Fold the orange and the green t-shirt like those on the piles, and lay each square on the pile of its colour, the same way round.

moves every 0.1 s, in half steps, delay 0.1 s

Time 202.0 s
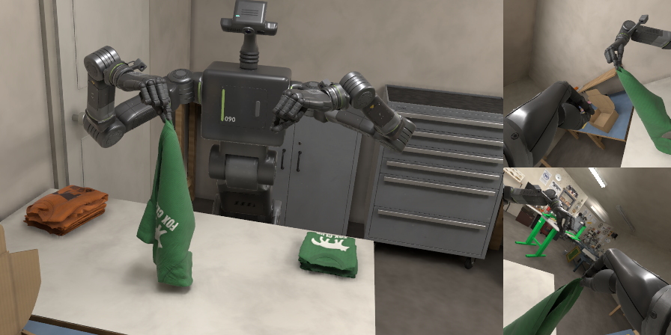C522 R454586550548582468569443455000t515542626i517552626m507545563r490543556l478541551e398619622 L521586541443579477573562530000t509455622i521453625m506456572r490459564l479461558e612603605

hold
Lt501501500i501497501
Lt500507502i501491503m500500505
Lt500520504i502473505m499497522r500500501
Lt497540503i505454502m499476544l500500501
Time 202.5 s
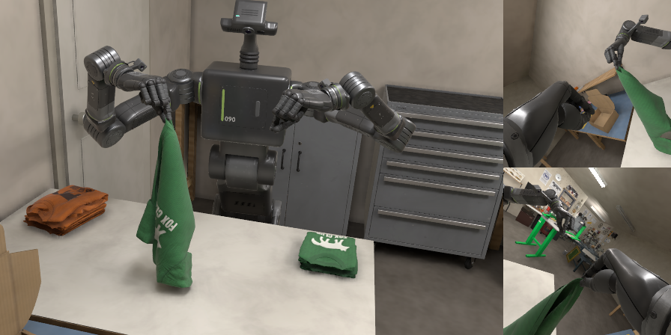C522 R454586550548582468569443455000t515542626i517552626m507545563r490543556l478541551e398619622 L521586541443579477573562530000t509456622i521451625m506457573r490459564l479461558e612603605

Lt503544501i504455499m500452546r500500502
Lt504537497i503465494m501442530l500500501
Lt505520497l500500501
Lt503512497i500490497m501480501
Lm500493499
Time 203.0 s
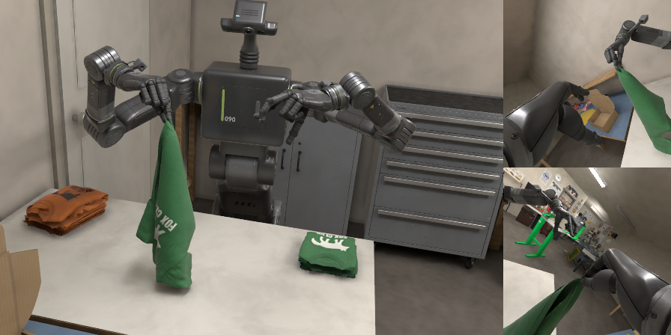C522 R454586550548582468569443455000t515542626i517552626m507545563r490543556l478541551e398619622 L521586541443579477573562530092t512507624i526399626m506401626r490459566l479461559e612603605

Li499496499m500497500
Lt501501500
Li499500500
hold
Li499500500
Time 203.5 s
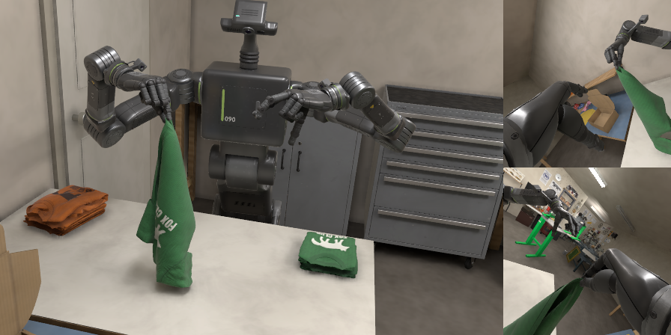C522 R454586550548582468569443455000t515542626i517552626m507545563r490543556l478541551e398619622 L521586541443579477573562530096t514513623i525394624m506394625r490459566l479461559e612603605

Lt501497501i499503501m500503500
R500496502 L500500504498502498500t500491502i499508501m500508500e502496502
R500494500500504500500 L501504506496504497500t500488502i500512501m500512500e502496502
R500494500500506500500 L501506508491506495500t500488501i500513500m500512500
R498492500500508498500 L499510510489508493500t500489500i500511500m500512500
R498492498500510498500 L499510510487510494500t500491500i500512500m500512500
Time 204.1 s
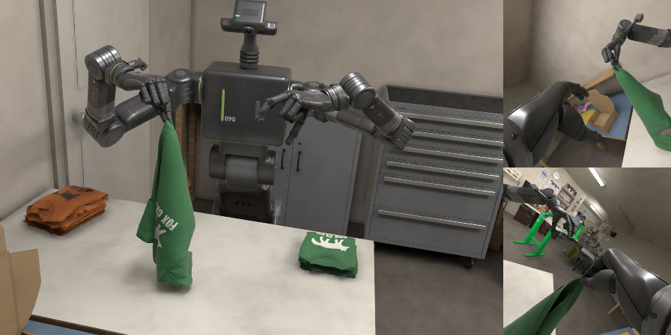C522 R454585550547582467568443454000t515542626i517552626m507545563r490543556l478541551e398619622 L521587541444579476575561526080t515501625i524406625m506405625r490459566l479461559e613603605

R500492498500510500500 L497510510487510492500t500491500i500512500m500512500
R502492500500510500500 L497512510485510492500t500490500i500511500m500512500
R500490498500510500500 L499514510485510492500t500491500i500505500m500505500
R500490498500510500500 L499514512487510494500t500491500i500505500m500505500
R502490498500512500500 L499512512487510494500t500499499m500503499
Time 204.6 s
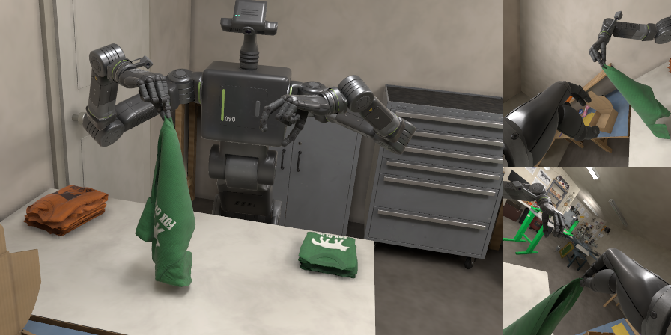C522 R454584549544582463563442448000t515542626i517553626m507545563r490543556l478541551e397618622 L521590543447579470581558511049t515487625i524423626m506422626r490459566l479461559e613605606

R502492498500512500500 L497512512485510492500t501488498i499510499m500510498r500500498l500500498
R500492498500510500500 L497512510485510492500t500498500i500501500m500502500r500501500l501500500
R500492498500510500500 L497512510487510492500t501490499i500504500m500504500r500500499l500500499
R500492498500510500500 L497514512487510492500t500503500i501496500m500497501r500500501l500500501
R502492498500510500500 L497514512485510492500t500503500
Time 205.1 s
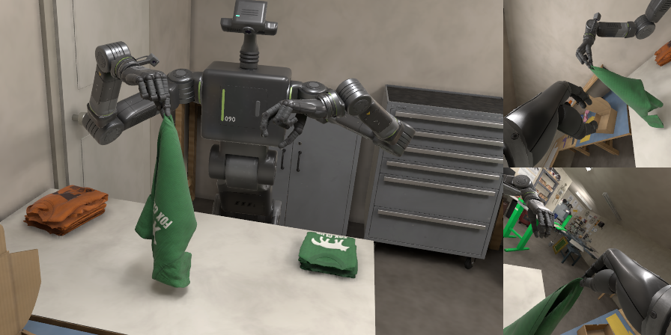C522 R454582547541582459558443442000t515542626i517553626m507545563r490543556l478541551e396617622 L521594545450579465585553497035t515478624i523428625m506428625r491460565l479461559e613607606

R502492496500510500500 L497512510485510494500
R502492496500512500500 L497512510487510494500
R502492496500512500500 L495512513487510492500
R502492498498510500500 L495514513485510492500
R502492498498510500500 L495514513485510492500
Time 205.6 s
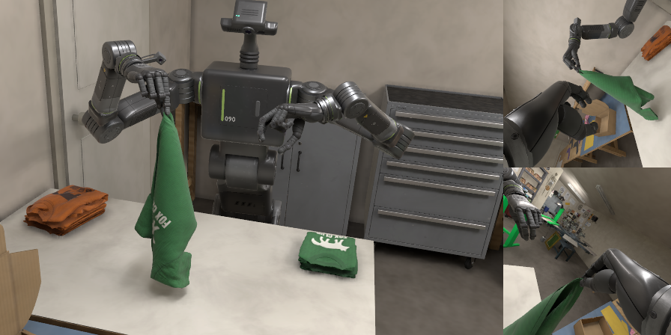C522 R455581546537582456552443437000t515542626i517553626m507545563r490543556l478541551e397615622 L520598547451578460587547484039t515481624i524426625m506426625r491459566l479461559e613608606

R502494496500510500500 L497514512487510492500
R502492496500510500500 L497512512487510494500
R502494496500510500500 L495514511485512494500
R502494496500512500500 L495514511485510492500
R502494496500512500500 L495514513487510492500
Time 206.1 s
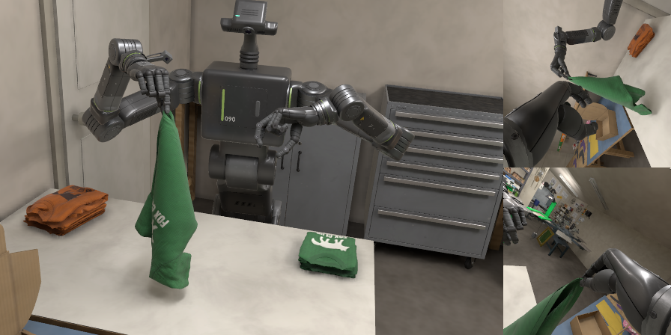C522 R455579544532582452546443432000t515542626i517553626m507545563r490543556l478541551e397614621 L519602550453575454588537469040t515481624i524426625m506426625r491459566l479461559e613610607

R502492496500510500500 L495514513487510492500
R502494496500510500500 L495514513487510492500e502498502
R502494496500510500500 L495512513485510492500
R502494496500510500500 L495512511485510494500
R502494496500510500500 L494514513487510494500
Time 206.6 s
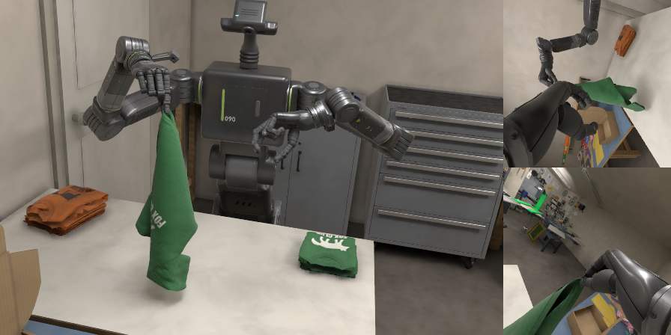C522 R455579542527582450539443428000t515542626i517553626m507545563r490543556l478541551e398613620 L518606552454573449587525457040t515481624i524426625m506426625r491459566l479461559e613611607

R501494494500512500500 L494514513487510492500
R502494496500512500500 L494514513487510492500
R502494496500510500500 L494514513485510492500
R503494496498510500500 L493514511485510494500
R503494494498510500500 L493514511487510494500
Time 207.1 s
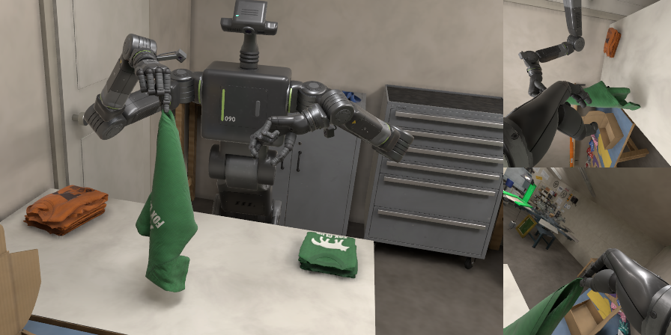C522 R456578540522582448532443424000t515542626i517553626m507545563r490543556l478541551e400611618 L517610555454569444584513447040t515481624i524426625m506426625r491459566l479461559e613612607

R503496494500510500500 L494514513487510492500
R501496494500512500500 L494514513485510492500
R502496496500512500500e503490496 L491514511487506494500
R502496496500514500500 L490516513490498497500
R501496494500518500500 L488516514490488501500
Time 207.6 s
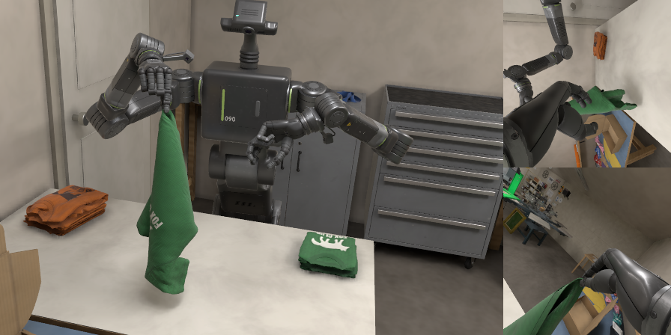C522 R456577537517582446524443422000t515542626i517553626m507545563r490543556l478541551e401610616 L515615557453565440580501440040t515481624i524426625m506426625r491459566l479461559e613613608

R503496494500518500500 L486516514490484503500
R505496493500518500500 L484514516490484503500
R503496494500520500500 L482514514490484503500
R503496494500520500500 L476516515490484503500
R503496492500520500500 L472516518492484503500e496506497
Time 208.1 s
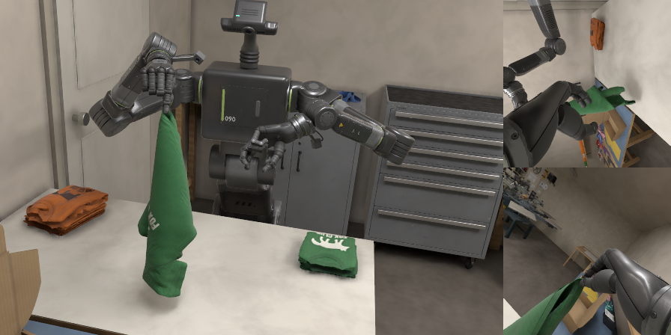C522 R457577535508582444511443419000t515542626i517553626m507545563r490543556l478541551e405607614 L512619559461558429587497450040t515481624i524426625m506426625r491459566l479461559e615615610

R503496492500518500500 L470514518490484503500e491508493
R505496493500518500500 L470514518490484503500
R505496493500520500500 L468516518490484503500
R505496491500520500500 L466514516491484505500
R503496490498518500500 L466516516490484503500
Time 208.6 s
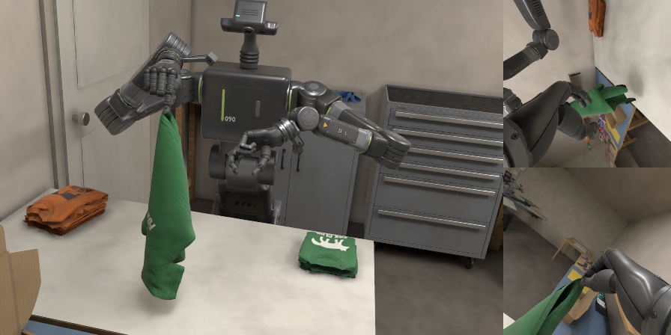C522 R458576532498582443497443418000t515542626i517553626m507545563r490543556l478541551e410604610 L504623563470551419593497464040t515481624i524426625m506426625r491459566l479461559e612618608

R505496491498518500500 L464516516490484503500
R505498491500520500500 L462516517490484503500
R505496491500520500500 L460516517490484503500
R505496489500518500500 L460514517490484503500
R505496489500518500500 L460514517490484503500
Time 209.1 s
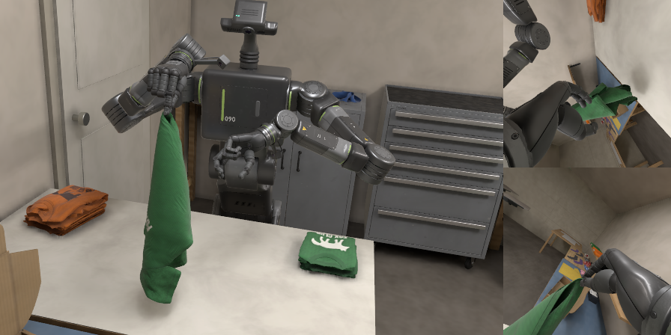C522 R459576529489582444483443420000t515542626i517553626m507545563r490543556l478541551e416601607 L495628566481544412597497478040t515481624i524426625m506426625r491459566l479461559e600630604

R503498492500518502500 L462514517490484503500
R505496493500518500500 L464514516490484503500
R505496493498516500500 L468512516492486503500
R503498496500512500500 L475508511494490503500
R502498498500508500500 L485506508496494500500
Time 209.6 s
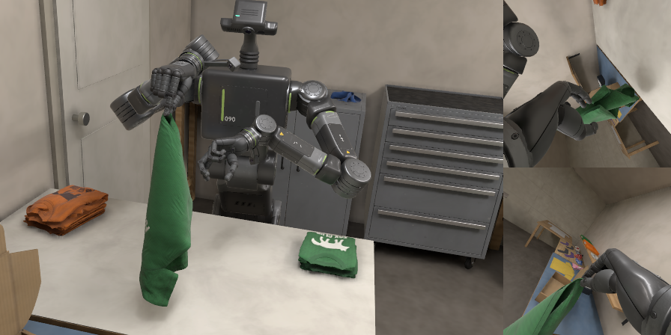C522 R459576526481582447471443423000t515543626i517553626m507545563r490543556l478541551e423598604 L487631569492537407600499491040t515481624i524426625m506426625r491459566l479461559e584641602

R502496500 L493502505
hold
hold
hold
hold
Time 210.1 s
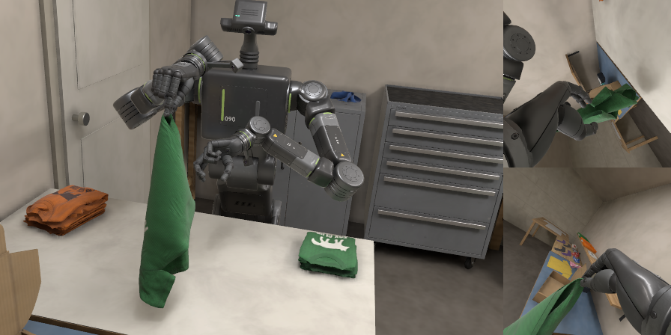C522 R460576525478582448468443424000t515543626i517553626m507545563r490543556l478541551e425597604 L484633571495535406600499494040t515481624i524426625m506426625r491459566l479461559e580643602

hold
hold
hold
hold
hold
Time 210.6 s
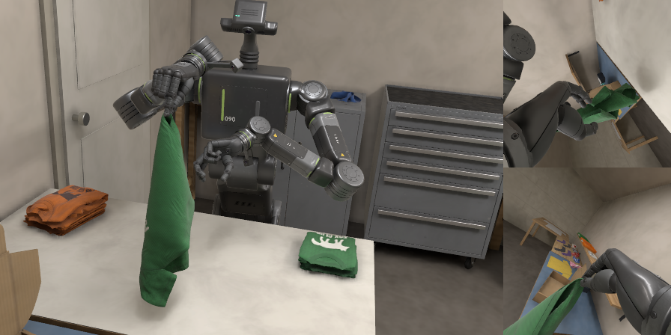C522 R460576525478582447468443424000t515543626i517553626m507545563r490543556l478541551e425597604 L484633571495535406600499494040t515481624i524426625m506426625r491459566l479461559e580643602

hold
hold
hold
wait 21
L494498499498500500500t500498500i500502500m500502500
L487498495496498500500t500495500
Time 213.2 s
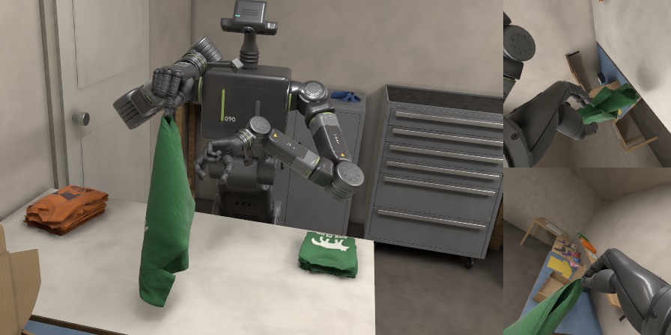C522 R460576525478582448468443424000t515543626i517553626m507545563r490543556l478541551e425597604 L484633571495535406600499494040t515481624i524426625m506426625r491459566l479461559e580643602

L481498490496498500500t500498500m500501500
L478496487496498500500t500494499i499502500m500503499
L476496481494498501500t500501500i500500501m501500500
L475496479492498501500
L475496479492498501500i500499500m500499501
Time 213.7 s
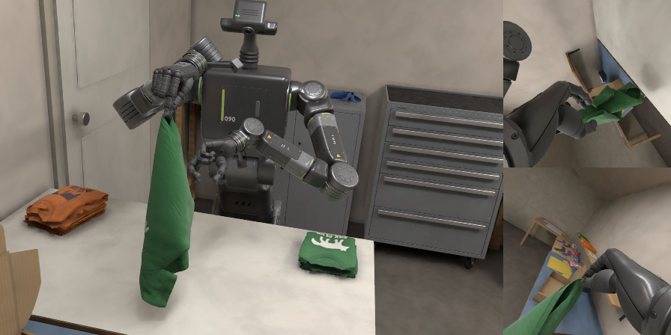C522 R460576525478582448468443424000t515543626i517553626m507545563r490543556l478541551e425597604 L479632567496531405600500496032t515476624i523428625m506429625r491459566l479461559e576644601

L477498477492498501500
L479498474492498501500
L483498474492498501500
L486498471492498501500
L488500471492498501500
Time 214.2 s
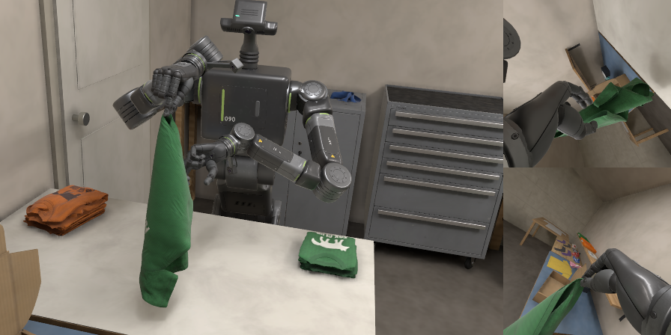C522 R460576525478582448468443424000t515543626i517553626m507545563r490543556l478541551e425597604 L473632560498525403600500498035t515478624i523427625m506428626r491459566l479461559e571644600

L492500469494498501500
L496500468
L498502468498500500500
L500504468e505488493
L502506468
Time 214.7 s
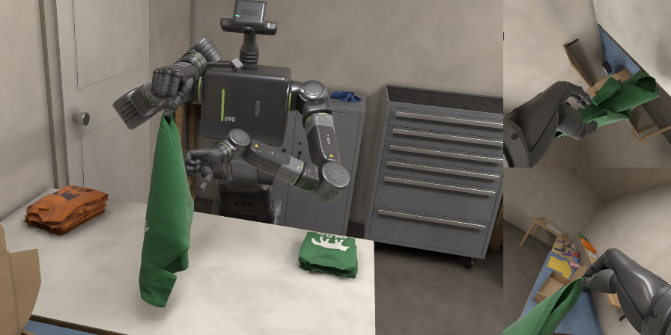C522 R460576525478582448468443424000t515543626i517553626m507545563r490543556l478541551e425597604 L471632551500521402600500500035t515478624i523427625m506428626r491459566l479461559e569643600

L504506467
L502508469500500500500
L500506470
L499504472
L501502476
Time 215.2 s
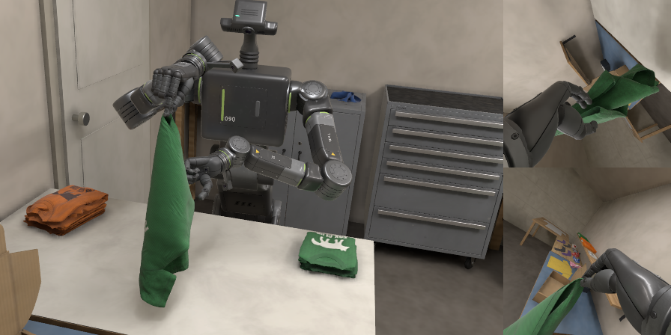C522 R460576525478582448468443424000t515543626i517553626m507545563r490543556l478541551e425597604 L472635542500521402600500500035t515478624i523427625m506428626r491459566l479461559e570641599

L500500482
L501500488
L500498496
hold
hold
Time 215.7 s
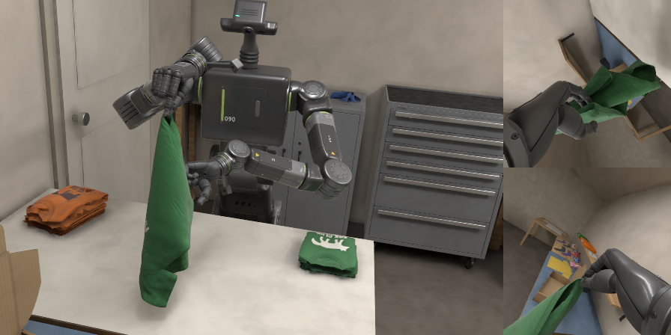C522 R460576525478582448468443424000t515543626i517553626m507545563r490543556l478541551e425597604 L472635537500520402600500500035t515478624i523427625m506428626r491459566l479461559e570640598

hold
Lt500495500i500505500m500506499
hold
Li500505500
Lt500497500i500505500m500504500
Lt500497500i500505500m500504500
Lt500497500i500505500m500504500
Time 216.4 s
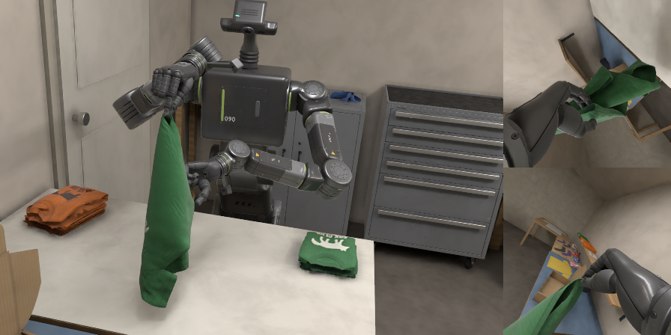C522 R460576525478582448468443424000t515543626i517553626m507545563r490543556l478541551e425597604 L472635537500520402600500500025t515473624i523433625m506434625r491459566l479461559e570640598

Lt500496500i500505500m500504500
Li500505500m500504500
Lt499496500i500505500m500504500
Lt499496500i500505500m500504500
Lt500496500i500505500m500504500
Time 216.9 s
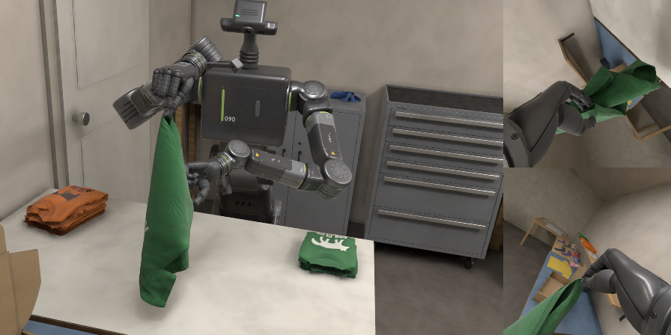C522 R460576525478582448468443424000t515543626i517553626m507545563r490543556l478541551e425597604 L472635537500520402600500500013t515469624i524441625m506441625r491459566l479461559e570640598

Lt500496500i500505500m500504500
Lt500496500i500506500m500504500
Lt500496500i500506499m500504500
Lt500496500i500506499m500504500
Lt500496500i500505499m500505500
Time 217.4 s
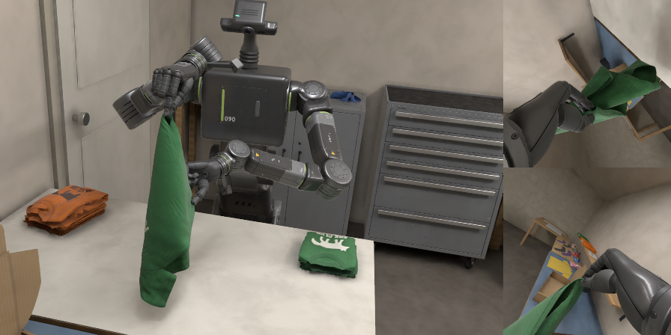C522 R460576525478582448468443424000t515543626i517553626m507545563r490543556l478541551e425597604 L472635537500520402600500500000t515463624i524449626m506446625r491459566l479461559e570640598

Lt500495500m500505500
Lt500493500m500505500
Lt500494499i499502499m500502499
Lt502482494i497508497m499508495r500500499l500500499
Lt504470486i495514494m498515491r500500497l501500497
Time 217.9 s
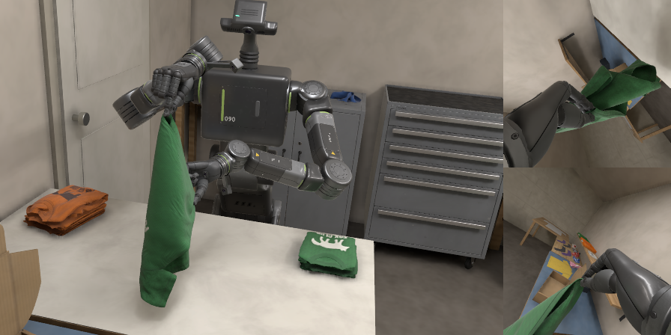C522 R460576525478582448468443424000t515543626i517553626m507545563r490543556l478541551e425597604 L472635537500520402600500500000t514462626i525451625m507449627r491459566l479461559e570640598

Lt505463480i493518491m498519488
Lm498518489r499500497
Lt506463481i496518491r499500497l501500498
Ll500500498
Li494517492r500500497l500500498
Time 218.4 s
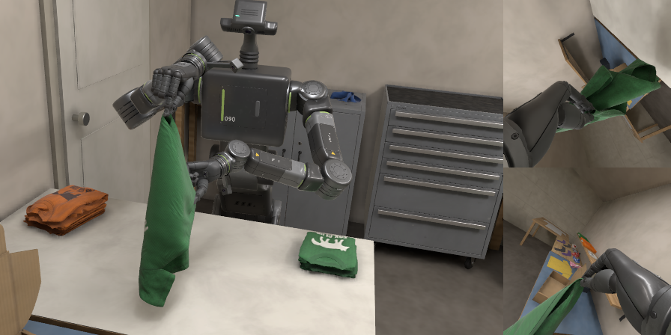C522 R460576525478582448468443424000t515543626i517553626m507545563r490543556l478541551e425597604 L472635537500520402600500500000t514460625i524452625m506450626r490460562l479461556e570640598

Li493516492r500499497l500500498
Ll500499498
Lr500499497l500499498
hold
Lr500499498l500499498
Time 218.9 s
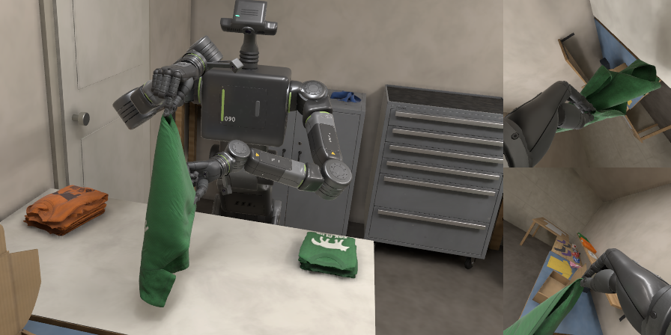C522 R460576525478582448468443424000t515543625i517553626m507545563r490543556l478541551e425597604 L472635537500520402600500500000t514460625i524453625m506451626r490459558l478460553e570640598

hold
Lr500499499l500499499
Lr500499499
Ll500499500
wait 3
R504498503500496500500 L507496509502502500500
R510500503500490500500 L514494516506502499500
R517502504500486500500 L523492523510504499500
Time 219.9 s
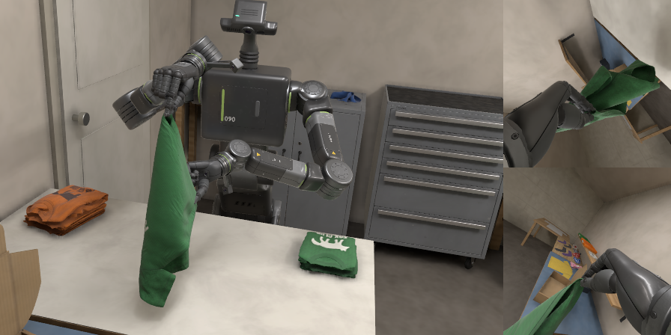C522 R460576525479582447469443424000t515543625i517553626m507545563r490543556l478541551e425597604 L473635538499522402600500499000t514460625i524453625m506451626r490457556l478458551e571640598

R521502504500482500500 L527490527514506498500
R525502503500478500500e488506503 L532488530516506498500
R527502503498476500500t505538481 L532484534516508498500
R527502505498476500500 L533484536518508498500
R527504505500478500500 L532484534518508500500
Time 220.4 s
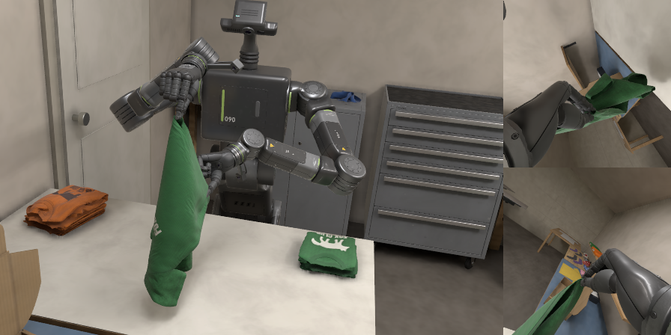C522 R466577525487582444482443420000t514543625i517553626m507545563r490543556l478541551e422600605 L479634545495533406600499494000t514460625i524453625m506451626r490457556l478458551e580636597

R527504505500478500500 L534482534516506500500
R527504505500476500500 L534482534516506498500
R527504505500476500500 L532482534518508498500
R527504505500476500500 L532480532518510498500
R527504505500476500500 L532480532518510496500
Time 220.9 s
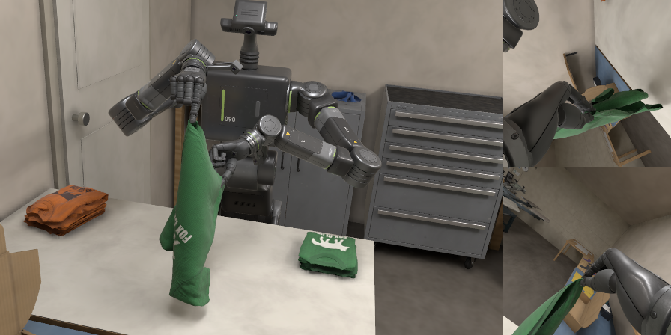C522 R474579526500582443501443418000t514544625i517553626m507545563r490543556l478541551e421603605 L488630555488548413599500486000t513460625i524453625m506450626r490457556l478458551e590629598

R527504505500478500500 L532478534515512494500
R527502505500478500500 L533476536515514494500
R529502505502478500500 L532474534516514496500
R527504505502478500500 L532474534516514496500e540458511
R527504505500480500500 L530474535516514496500
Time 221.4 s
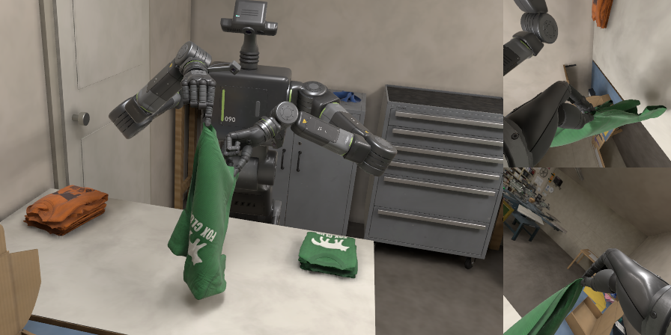C522 R482580527511583445518444419000t514544625i517553626m507545563r490543556l478541551e421605605 L497625564481560423597499475000t513460625i524453625m506450626r490457556l478458551e600620599

R527504505500480500500 L530474533515514494500
R527504507502478500500 L530472531515514494500
R525504505502478500500 L530470531515514494500
R525504505502478500500 L528468531515514494500
R527504507500478500500 L528468531515514494500
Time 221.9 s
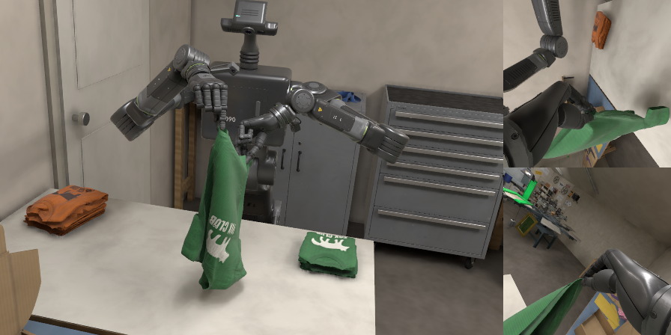C522 R489582527521584449533445423000t513544625i517553626m507545563r490543556l478541551e422606605 L505618572475571434593498463000t513460625i524453625m506450626r490457556l478458551e608611603

R527502505500478500500 L528466529516514496500
R525502505502478500500 L525466525516508498500
R523502505502480500500 L523466523516502500500
R521502506500482500500 L521466522516494502500
R521502506500484500500 L521464522517486506500
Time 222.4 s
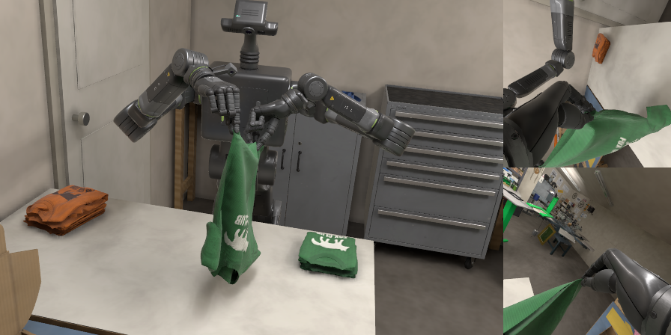C522 R497584528530584455547446430000t513544625i517553626m507545563r490543556l478541551e424607605 L512610579472580447590503456000t513460625i524453625m506450626r490457556l478458551e612606605

R521500506502484500500 L519464520517484506500
R521500504502484502500i507464479 L519462520515484506500
R521500504502484502500 L518462518515484506500
R521502504502484502500 L518460518515484506500
R519502504500484500500 L516458518515484506500
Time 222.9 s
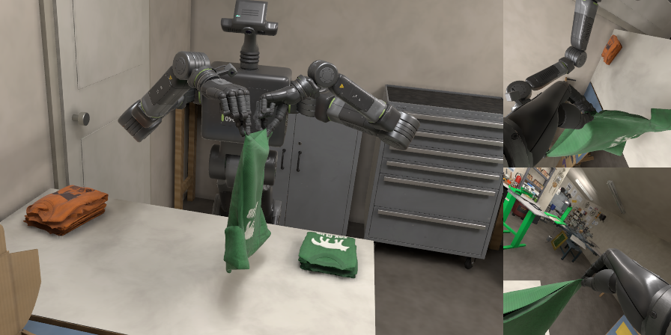C522 R503585529535585461557448437000t513544625i517552626m507545563r490543556l478541551e428606603 L517601584474585455595514471000t513460625i524453625m506450626r490457556l478458551e616602608

R517502504500484500500 L516458516515484508500
R517502504502484502500 L516458514517484508500
R519500504502484502500 L516458512517484506500
R515498504500486500500 L511460511513486505500
R511498505500488500500e508490497 L509464509511488505500e505480507
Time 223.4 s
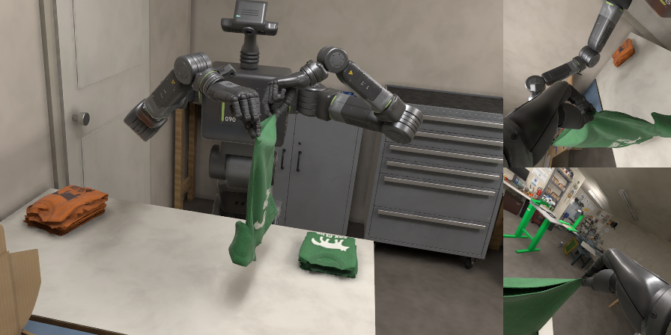C522 R509586529539586468567450445000t512544625i517552626m507545563r490543556l478541551e432605602 L522591587474589464597523487000t513460625i524453625m506450626r490457556l478458551e619597611

R508498503500490500500 L505472507508490503500
R504498503500494502500 L503480506506492503500
L500488504
R498498502
R498498502
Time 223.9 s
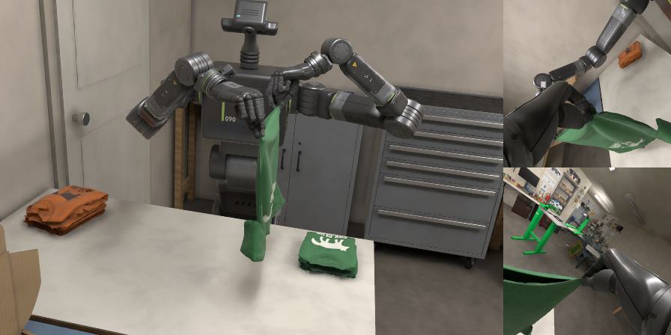C522 R511586530540587470570450449000t512544625i517552626m507545563r490543556l478541551e434603602 L524586588474591467596526495000t513460625i524453625m506450626r490457556l478458551e620594612

hold
hold
hold
hold
hold
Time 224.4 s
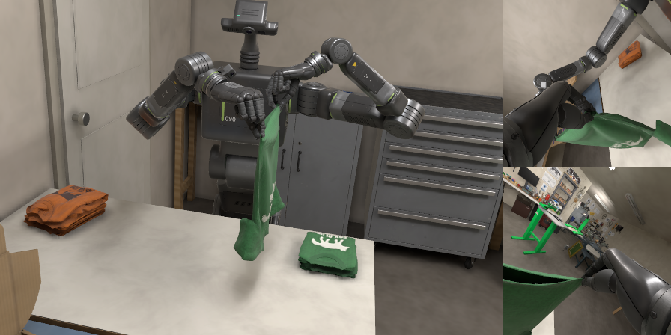C522 R511586530540587470570450449000t512544625i517552626m507545563r490543556l478541551e434603602 L524586588474591467596526495000t513460625i524453625m506450626r490457556l478458551e619594612

hold
hold
hold
hold
hold
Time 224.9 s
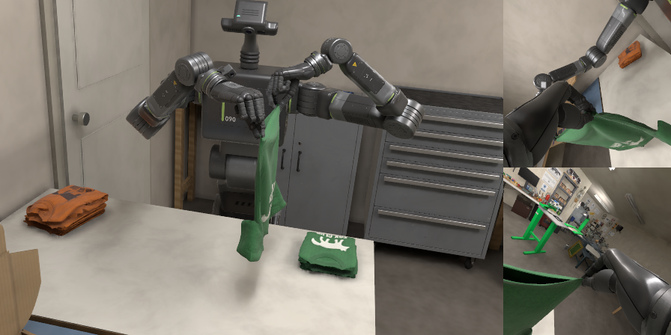C522 R511586530540587470570450449000t512544625i517552626m507545563r490543556l478541551e434603602 L524586588474591467596526495000t513460625i524453625m506450626r490457556l478458551e619594612

hold
hold
L496498502
hold
hold
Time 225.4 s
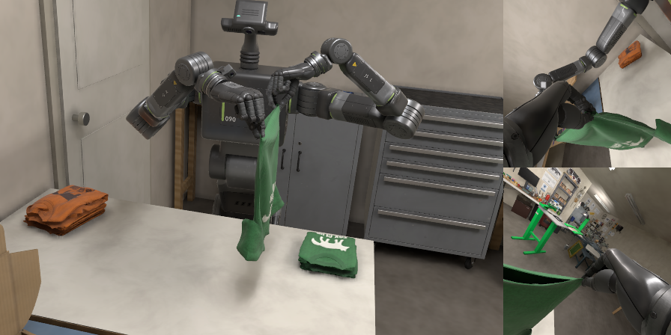C522 R511586530540587470570450449000t512544625i517552626m507545563r490543556l478541551e434603602 L524586588474591467596526495000t513460625i524453625m506450626r490457556l478458551e619594612

hold
hold
hold
hold
hold
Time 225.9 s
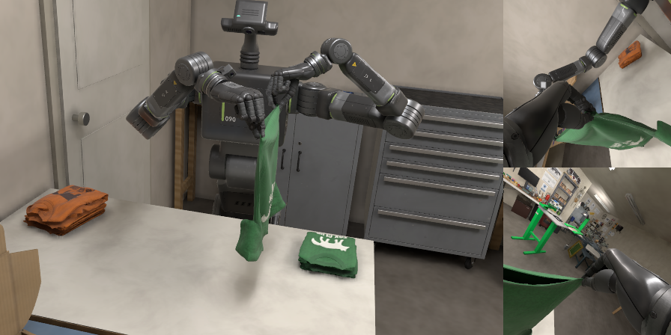C522 R511586530540587470570450449000t512544625i517552626m507545563r490543556l478541551e434603602 L524586588474591467596526495000t513460625i524453625m506450626r490457556l478458551e619594612

hold
hold
hold
hold
hold
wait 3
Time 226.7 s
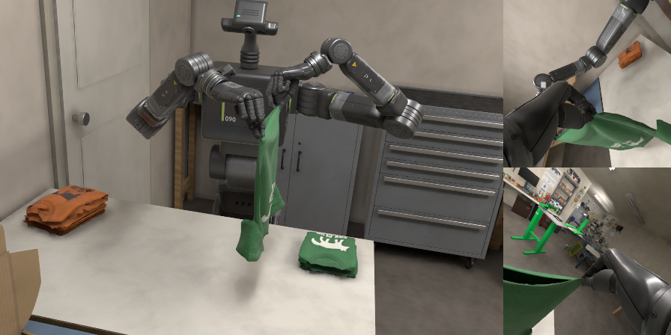C522 R511586530540587470570450449000t512544625i517552626m507545563r490543556l478541551e434603602 L524586588474591467596526495000t513460625i524453625m506450626r490457556l478458551e619594612

hold
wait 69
R489498505 L489498505
R475500509 L477500509
R461502513502498500500 L463500514502502500500
R451502514 L456502515
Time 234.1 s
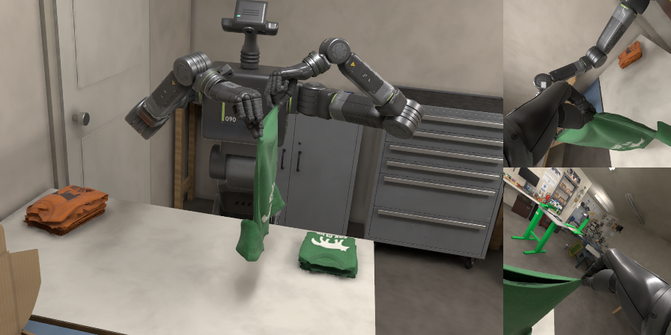C522 R509586530540587470570450449000t511545625i517552626m507545563r490543556l478541551e432604602 L522586589474591467596526495000t513460625i524453625m506450626r490457556l478458551e618594610

R446500517 L452502516502502500500
R444502519 L450502518
R442502519500498502500 L448502520500502500500
R442502519 L446504519500502500500
R442502517 L446504519502502500500
